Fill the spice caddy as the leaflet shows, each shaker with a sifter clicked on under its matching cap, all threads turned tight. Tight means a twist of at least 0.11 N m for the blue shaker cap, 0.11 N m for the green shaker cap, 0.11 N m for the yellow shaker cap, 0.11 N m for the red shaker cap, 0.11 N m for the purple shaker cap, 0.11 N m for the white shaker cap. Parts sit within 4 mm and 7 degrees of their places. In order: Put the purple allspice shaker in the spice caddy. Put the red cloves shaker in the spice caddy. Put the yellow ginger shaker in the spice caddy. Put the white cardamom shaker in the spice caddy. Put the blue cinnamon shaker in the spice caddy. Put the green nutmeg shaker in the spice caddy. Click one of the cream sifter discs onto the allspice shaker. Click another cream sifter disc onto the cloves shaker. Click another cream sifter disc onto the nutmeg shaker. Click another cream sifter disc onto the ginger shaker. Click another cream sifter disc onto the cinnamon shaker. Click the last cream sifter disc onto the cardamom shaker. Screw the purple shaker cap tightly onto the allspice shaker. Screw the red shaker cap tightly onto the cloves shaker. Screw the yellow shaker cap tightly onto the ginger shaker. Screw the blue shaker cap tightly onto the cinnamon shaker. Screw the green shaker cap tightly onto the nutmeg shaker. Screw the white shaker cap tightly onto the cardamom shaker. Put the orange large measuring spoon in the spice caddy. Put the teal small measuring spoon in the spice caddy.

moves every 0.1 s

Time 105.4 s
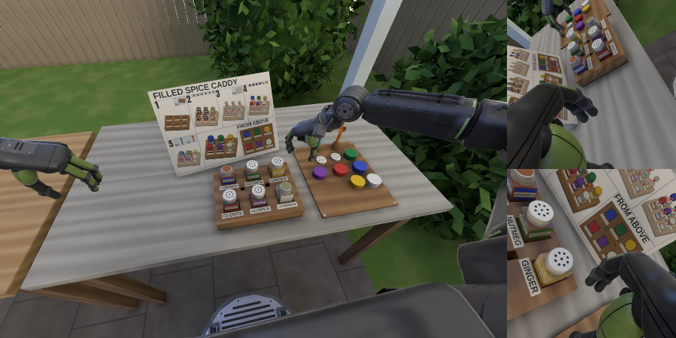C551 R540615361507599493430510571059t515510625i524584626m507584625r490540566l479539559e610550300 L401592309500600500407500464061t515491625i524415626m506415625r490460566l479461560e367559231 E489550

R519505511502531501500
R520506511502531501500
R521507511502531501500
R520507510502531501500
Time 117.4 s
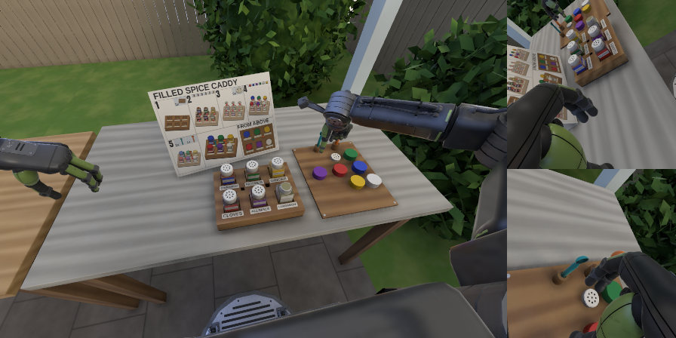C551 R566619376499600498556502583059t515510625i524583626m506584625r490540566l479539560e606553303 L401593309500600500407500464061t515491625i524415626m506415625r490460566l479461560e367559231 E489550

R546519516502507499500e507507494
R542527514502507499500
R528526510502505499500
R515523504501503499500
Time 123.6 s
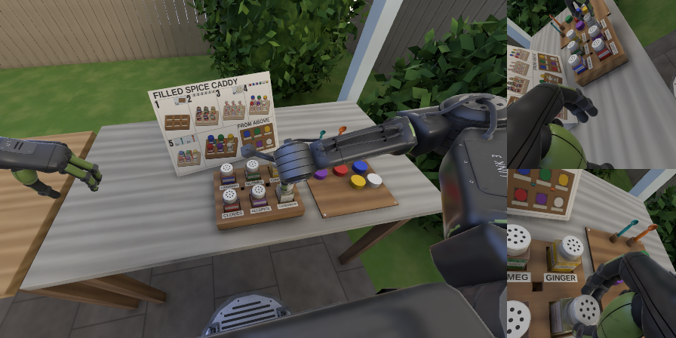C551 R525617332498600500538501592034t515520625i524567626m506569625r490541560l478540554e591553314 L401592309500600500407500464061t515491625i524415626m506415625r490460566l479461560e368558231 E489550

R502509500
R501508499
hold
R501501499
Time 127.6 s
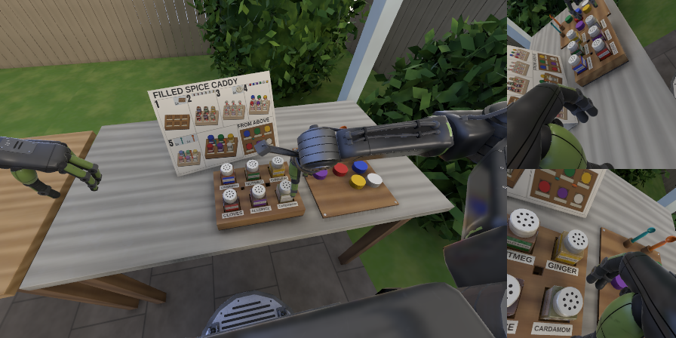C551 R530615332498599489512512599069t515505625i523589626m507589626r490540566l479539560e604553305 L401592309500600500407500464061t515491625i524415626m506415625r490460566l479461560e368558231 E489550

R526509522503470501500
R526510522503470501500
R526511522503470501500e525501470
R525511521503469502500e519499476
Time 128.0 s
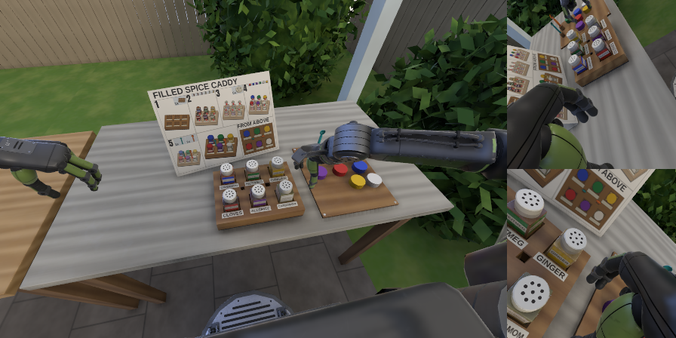C551 R541620342502600493468508595069t515505625i523589626m507589626r490540566l479539560e617555292 L401592309500600500407500464061t515491625i524415626m506415625r490460566l479461560e367558231 E489550

R525510521503470502500
R524510520502472502500
R523509518502473502500
R521509518503474502500
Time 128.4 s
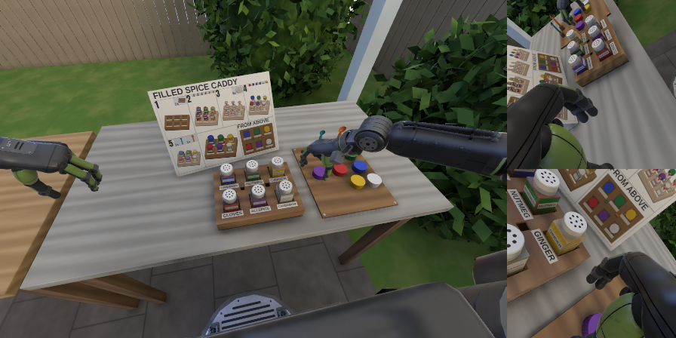C551 R551624351502600496432504573069t515505625i523589626m507589626r490540566l479539560e621555286 L401592309500600500407500464061t515491625i524415626m506415625r490460566l479461560e367558231 E489550

R521509517502475502500
R520509517502476502500
R518510515502479502500
R514509512502483502500
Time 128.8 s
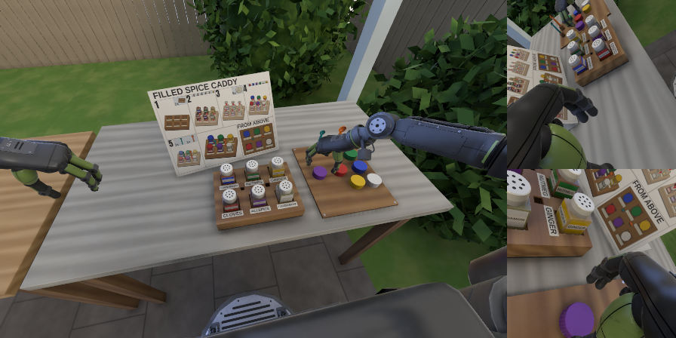C551 R560629359500600499412500547069t515505625i523589626m507589626r490540566l479539560e619558289 L401592309500600500407500464061t515491625i524415626m506415625r490460566l479461560e367558231 E489550

R508505507501490501500
hold
hold
hold
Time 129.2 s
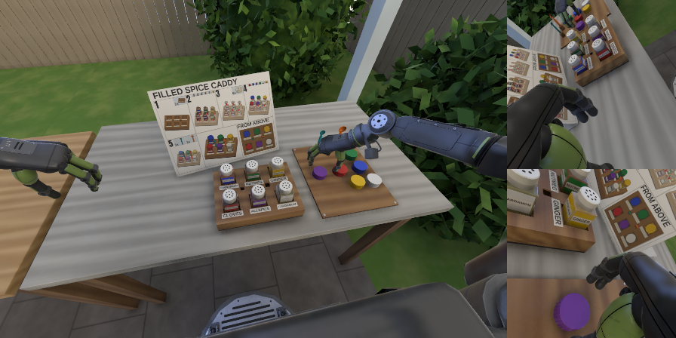C551 R562630361499600500408499539069t515505625i523589626m507589626r490540566l479539560e618560290 L401592309500600500407500464061t515491625i524415626m506415625r490460566l479461560e367558231 E489550

hold
R500499499
hold
R499499498
hold
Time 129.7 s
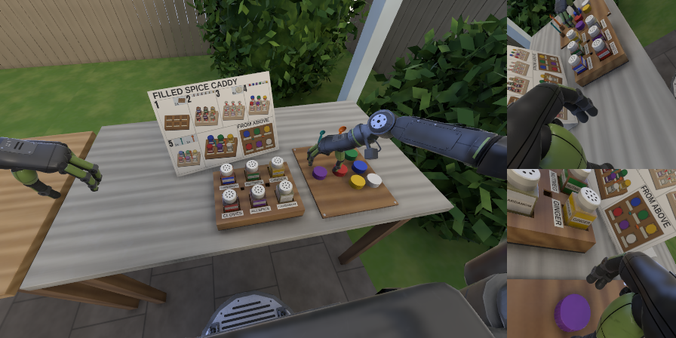C551 R561630361499600500408499539069t515505625i523589626m507589626r490540566l479539560e618559290 L401592309500600500407500464061t515491625i524415626m506415625r490460566l479461560e367558231 E489550

hold
Rt500499500i500501500m500499500
R501504499t500503500i500497500m500495500
R501510498
R501513498m500495500
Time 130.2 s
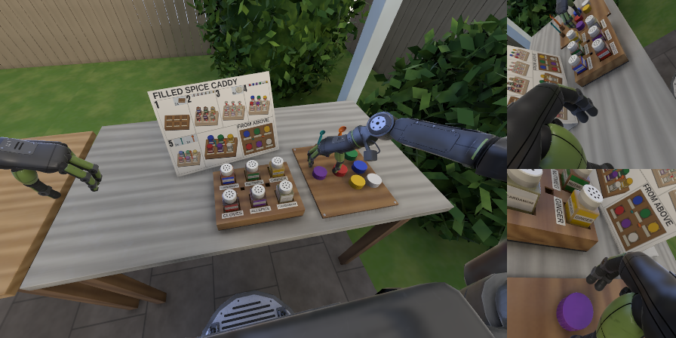C551 R562633361499600500408499539065t515507625i523587626m507585626r490540566l479539560e618560291 L401592309500600500407500464061t515491625i524415626m506415625r490460566l479461560e367558231 E489550

R501513499t500503500i500497500m500495500
R500511499i500497500m500494500
R500509499t500503500m500494500
Rt500503500i500496500m500494500
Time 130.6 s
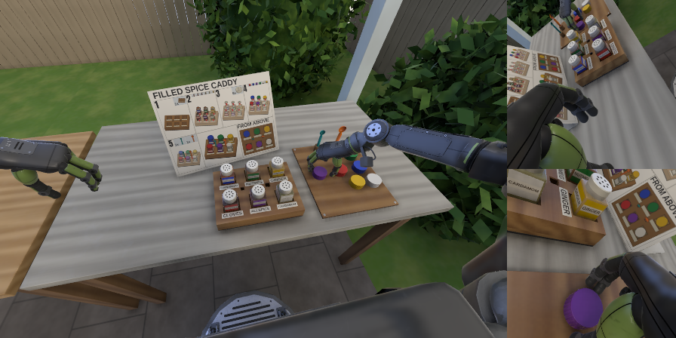C551 R562638360499600500408499539057t515509625i523584626m507579626r490540566l479539560e617562291 L401592309500600500407500464061t515491625i524415626m506415625r490460566l479461560e367558231 E489550

Rt500503500m500494500
R500499499t500503500i500496500m500494500
Rt500504500i500495500m500494500
Rm500494499
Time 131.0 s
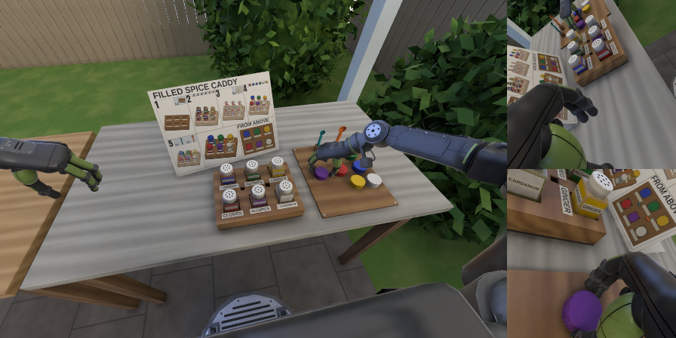C551 R562638361499600500408499539049t515512625i523579626m507572626r490540566l479539560e617563291 L401592309500600500407500464061t515491625i524415626m506415625r490460566l479461560e367558231 E489550

Rt500499499i500495499m500499499
Ri500494499
R500498499i500494500
R499489499
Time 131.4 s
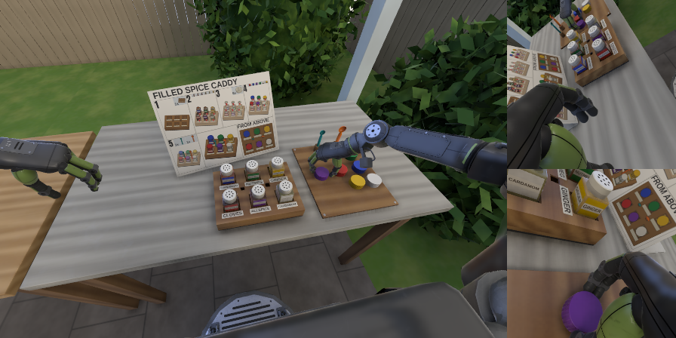C551 R562638360499600500408499539047t515511624i523572625m507572625r490540566l479539560e617562291 L401592309500600500407500464061t515491625i524415626m506415625r490460566l479461560e367558231 E489550

R497478497500498500500i500496500
R489472493500487500500t500504501i500499500
R481471488500476500500t501509500i500498499m500497499r500500499l500500499
R475473486500470500500t501512500i500496499m500496499r500500497l500500497
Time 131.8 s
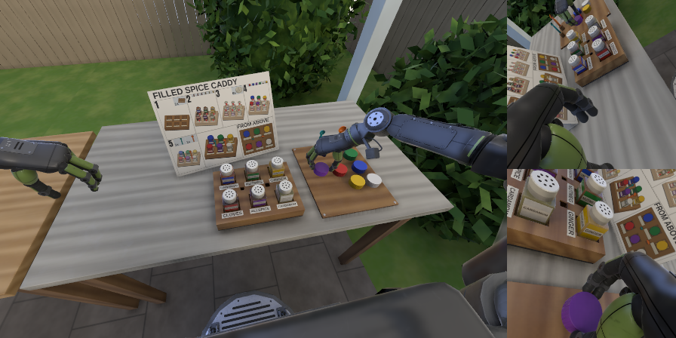C551 R557628358499600500402499522045t515512624i523571626m507572625r490540566l479539560e616560292 L401592309500600500407500464061t515491625i524415626m506415625r490460566l479461560e367558231 E489550

R472477484500468500500
R470480483500468500500i500494499m499495499r500500497
R470482483500468500500i499494499r500500497l501501498
R470484482499468500500l501501498e476495524
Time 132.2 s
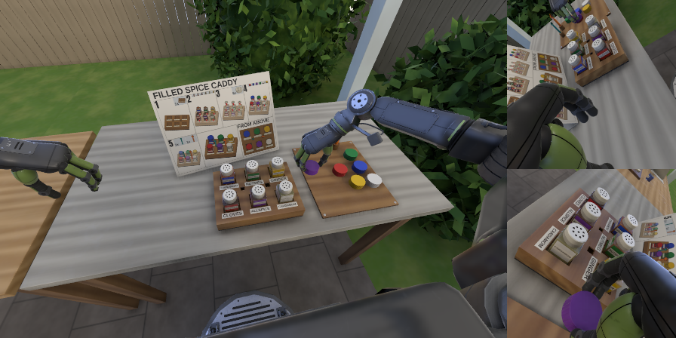C551 R545619351500600500403500474043t515513625i524571625m506571625r490540563l479540557e609560300 L401592309500600500407500464061t515491625i524415626m506415625r490460566l479461560e367558231 E489550

R469485482499468500500t500510499r500500497l501501498e475494522
R468485481500469500500m500496499r500500497l500500498e472496523
R468486481500469500500e470497522
R468488481500468500500r500501497l500500498e467497522 Le500504502
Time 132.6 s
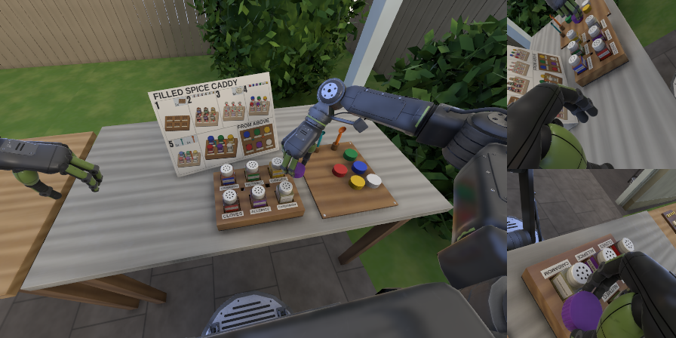C551 R531614343500600500426500433043t515513625i523571625m506571625r490540559l479540554e598558310 L401593309500600500407500464061t515491625i524415626m506415625r490460566l479461560e367558230 E489550

R468489482500468500500e463496522
R468490481499469500500e463496519
R468489481500469501500r500501498l500501498
R468494480500468500500
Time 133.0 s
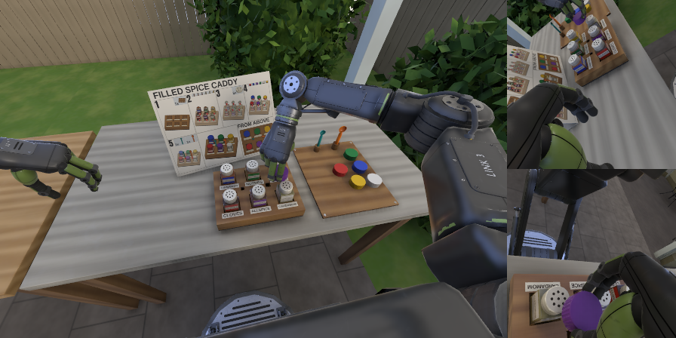C551 R517609335500600500465500406043t515513625i523571625m506571625r490541557l479541552e583555318 L401592308500600500407500464061t515491625i524415626m506415625r490460566l479461560e368558230 E489550

R468494481500469500500
R473500483500475500500r499502499
R480504487500481500500e471499506
R490504492500490500500
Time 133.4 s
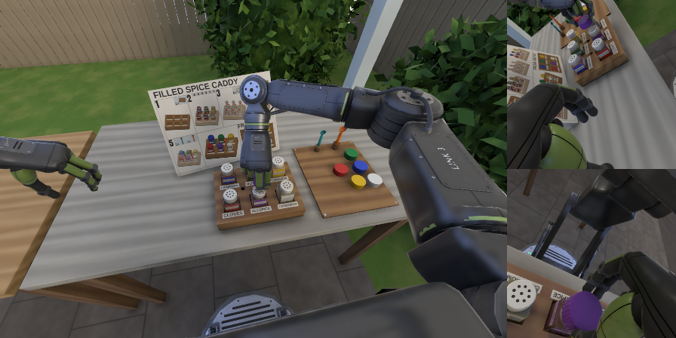C551 R505609328500600500503500400043t515513625i523571625m506571625r490543556l478542551e567555322 L401592308500600500407500464061t515491625i524415626m506415625r490460566l479461560e368558231 E489550

R497500497500497500500
R501499499
hold
hold
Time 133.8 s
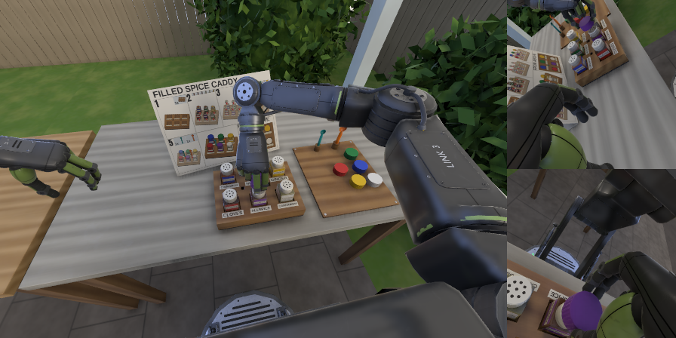C551 R504609328500600500506500400043t515513625i523571625m506571625r490543556l478542551e565555322 L401591309500600500407500464061t515491625i524415626m506415625r490460566l479461560e368558231 E489550

hold
hold
R502500499
hold
R502499500
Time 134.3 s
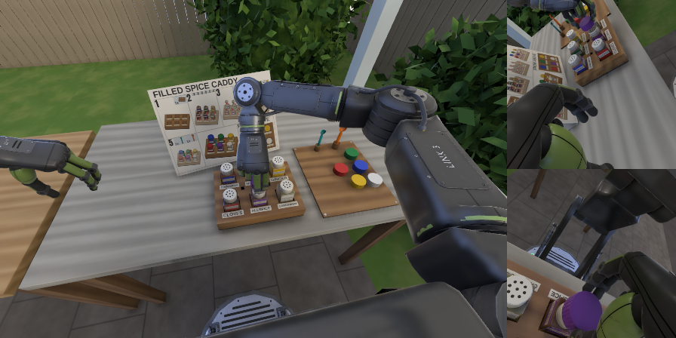C551 R504609328500600500506500400043t515513625i523571625m506571625r490543556l478542551e566555322 L401591308500600500407500464061t515491625i524415626m506415625r490460566l479461560e368558231 E489550

hold
hold
R500505496
R499511494
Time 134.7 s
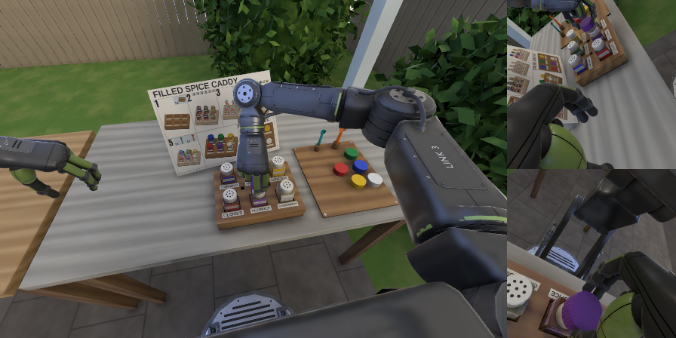C551 R504611327500600500506500400043t515513625i523571625m506571625r490543556l478542551e566555322 L401591308500600500407500464061t515491625i524415626m506415625r490460566l479461560e368558231 E489550

R500514495
R501513498
R501514499500500501500
R501513499
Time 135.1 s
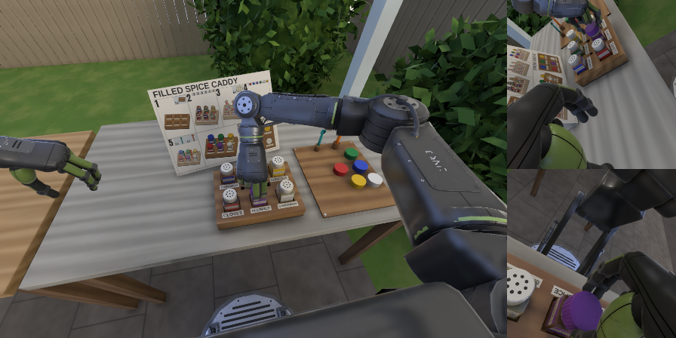C551 R504617326500600500506500400043t515513625i523571625m506571625r490543556l478542551e565559322 L401591308500600500407500464061t515491625i524415626m506415625r490460566l479461560e368558231 E489550

hold
R501502499500502500500
R500501500500512500500
R500501500500524500500e516501497
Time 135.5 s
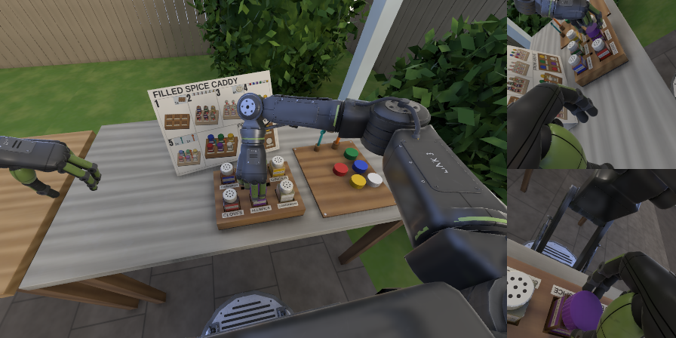C551 R503618327500600500494500400043t515513624i524570625m506571625r490543556l478542551e567560322 L401591309500600500407500464061t515491625i524415626m506415625r490460566l479461560e368558231 E489550

R499502500500537500500
R499502501500546500500e535501491
R499502501500550500500
R499502501500551500500
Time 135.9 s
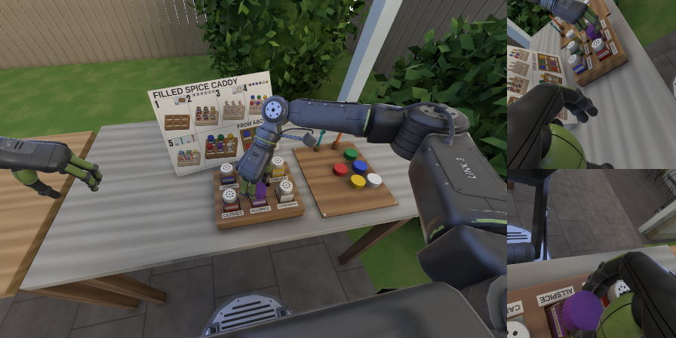C551 R502619327500600500434500425043t515513624i524570625m506571625r490543556l478542551e580561318 L401592309500600500407500464061t515491625i524415626m506415625r490460566l479461560e367558231 E489550

R500502502500551500500e538493484
R500502502500550500500
R500501502500545501500e525484487
R501501501500540501500
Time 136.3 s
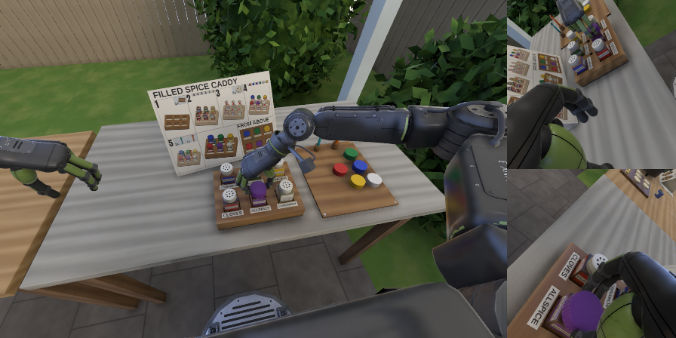C551 R502619329500600500401500484043t515512624i524570625m506570625r490543556l478542551e594556313 L401592309500600500407500464061t515491625i524415626m506415625r490460566l479461560e367558231 E489550

R501501501501537500500
R501501501501534500500e505481496
R502501501500532500500
R502501500500532500500
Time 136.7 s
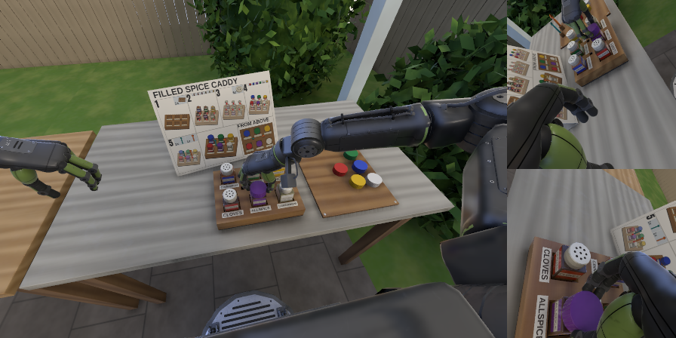C551 R502618329501600500405501532043t514512624i524570625m506570625r490543556l478542551e597549310 L401591309500600500407500464061t515491625i524415626m506415625r490460566l479461560e368558231 E489550

R502502500500535500500
R503501501500538501500
R503501502501541500500
R503501502501546500500e476512514
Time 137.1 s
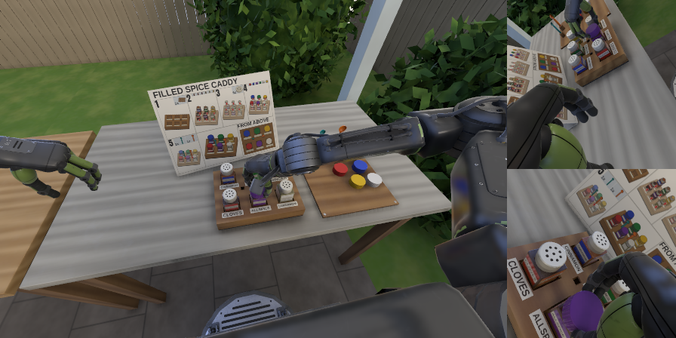C551 R503619329500600499438501578043t514512624i524570625m506570625r490543556l478542551e595553312 L401591309500600500407500464061t515491625i524415626m506415625r490460566l479461560e367558231 E489550

R503501501501550500500
R504501500501551500500
R504501500501549499500e455512517
R504501500501545499500e457510514 Le500496499
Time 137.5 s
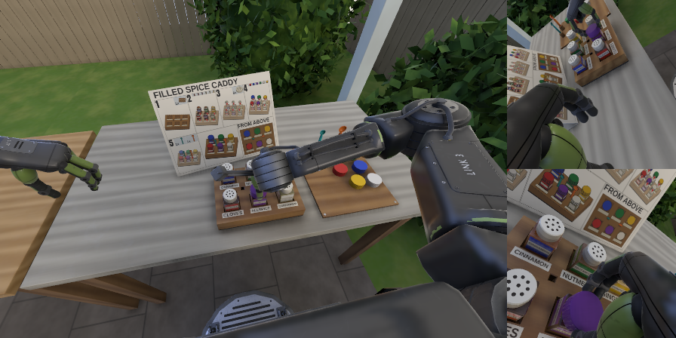C551 R504620330500600500505500600043t514512624i524570625m506571625r490543556l478542551e580559319 L401592309500600500407500464061t515491625i524415626m506415625r490460566l479461560e368559231 E489550

R503500500501535499500e466510509
R503500499500518499500
R502500499500506500500
hold
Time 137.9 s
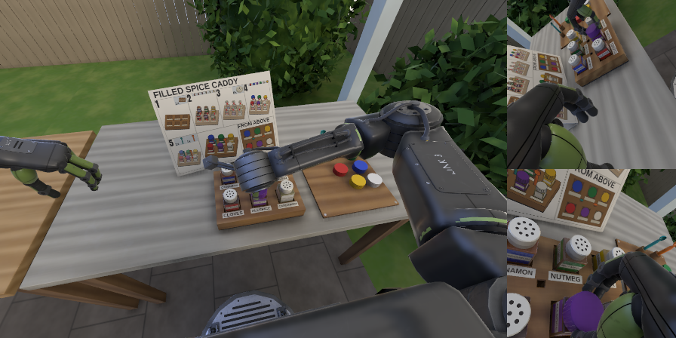C551 R504619329499600500528500596043t514512624i524570625m506570625r490543556l478542551e572561321 L401591309500600500407500464061t515491625i524415626m506415625r490460566l479461560e368558231 E489550

hold
R502499500t501506500i500498500m500498500
Rt500501500i500499500m500499500
Rt500498500i500502500m500502500
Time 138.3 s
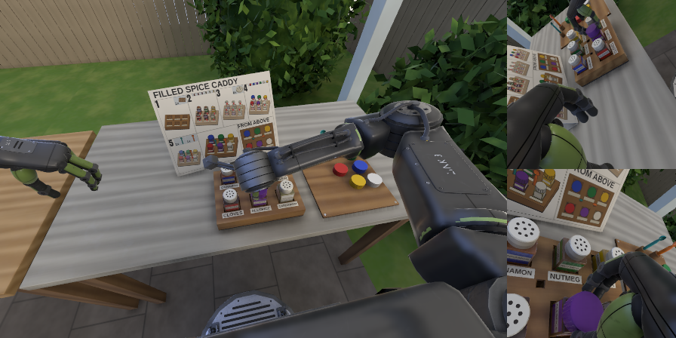C551 R505619330500600500528500596045t514511624i524570625m506571625r490543556l478542551e572561321 L401592309500600500407500464061t515491625i524415626m506415625r490460566l479461560e368558231 E489550

R501499499500499500500t500496500i500504500m500504500
R501499499500492500500t500492500i500514500m500514500r500499502l500499501
R501499499500483500500t501493500i500513500r500498504l500499504
R500499499500468500500t501498500m500509500r501496505l500499503e528488493
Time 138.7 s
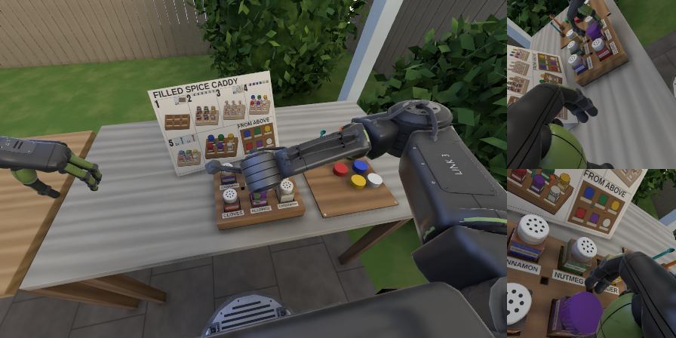C551 R504619329500600500511500599065t514504624i524583625m506583625r490542558l478541553e575560320 L401592309500600500407500464061t515491625i524415626m506415625r490460566l479461560e368558231 E489550

R499499499500454501500t501504500r500498506l501499505
R499499498500447501500r500500504
R499498498500447501500t500504500r500501503l500500503e542488481
R499498498500451501500t500502500r500500502l500500502
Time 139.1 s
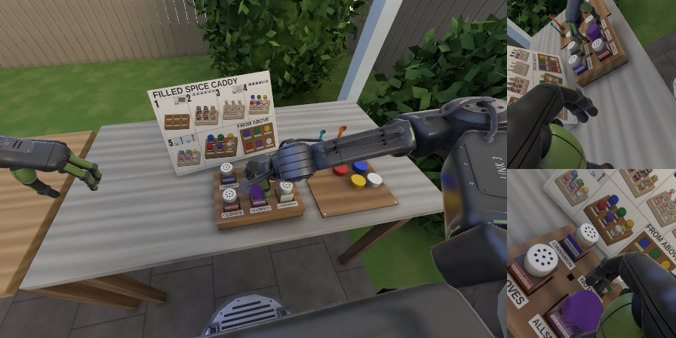C551 R503619329501600500440501580061t515508624i524584625m506584625r490541563l478540557e592555314 L401591309500600500407500464061t515491625i524415626m506415625r490460566l479461560e367558231 E489550

R499499498499454501500r500500502l500500502e519480488 Le500500501
R500500498499459501500r500500502
R500498499500465501500
R501498498500469501500l501499501
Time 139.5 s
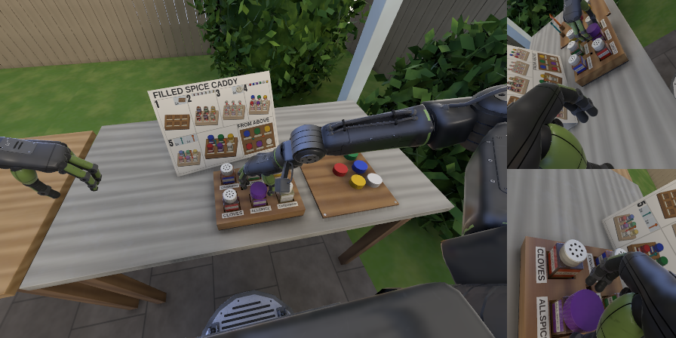C551 R503619328501600500406501534061t515509624i524584625m506584625r490541566l478540559e597547310 L401592309500600500407500464061t515491625i524415626m506415625r490460566l479461560e368558231 E489550

R501498499500470501500
R500499499500470501500e497509503
R500499498500468501500e497527504
R501499497500467501500e495535504
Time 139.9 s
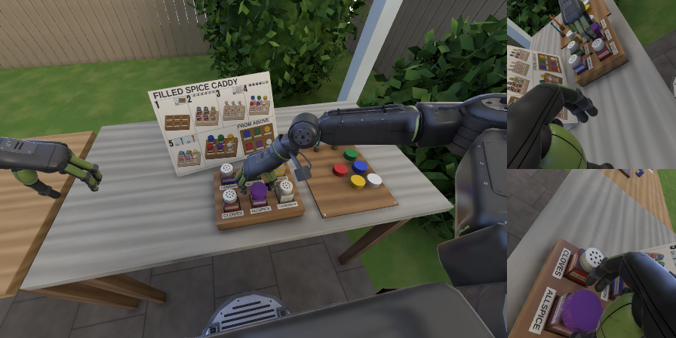C551 R503620328500600500401500489061t515509624i524584625m506584625r490540566l479539560e596552311 L401592309500600500407500464061t515491625i524415626m506415625r490460566l479461560e368558231 E489550

R502499498500462501500e487534507
R502500498500453500500
R502498498500448500500
R501499498500446500500
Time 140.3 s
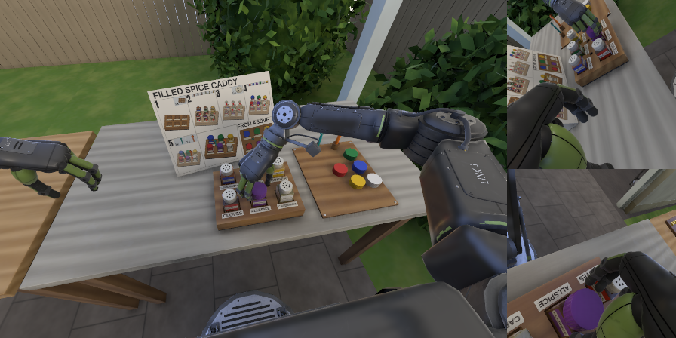C551 R503619328500600500430500429061t515509624i524584625m506584625r490540566l479539560e587562316 L401592309500600500407500464061t515491625i524415626m506415625r490460566l479461560e367558231 E489550

R501499499500446501500e454503517
R502499500500446500500e452496515
R503499500501460500500e465491510
R502499499501482499500
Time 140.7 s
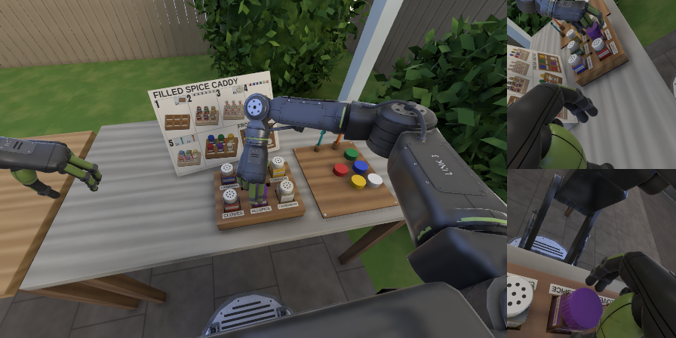C551 R504619327499600500488499401061t515509624i524584625m506584625r490540566l479539560e570561321 L401592308500600500407500464061t515491625i524415626m506415625r490460566l479461560e368558230 E489550

R502499500501496499500
hold
R502500500500500500500
hold
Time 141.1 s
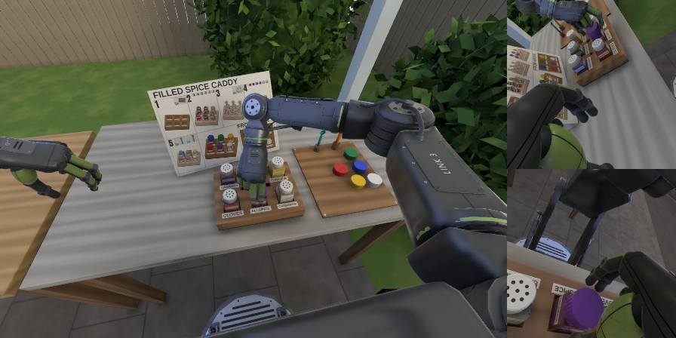C551 R504619328500600500489500401061t515509624i524584625m506584625r490540566l479539560e569561321 L401592309500600500407500464061t515491625i524415626m506415625r490460566l479461560e368558231 E489550

Rt500505500i500495500m500495500
hold
R501500499i500495500m500495500
Rt500504500i500495500m500495500
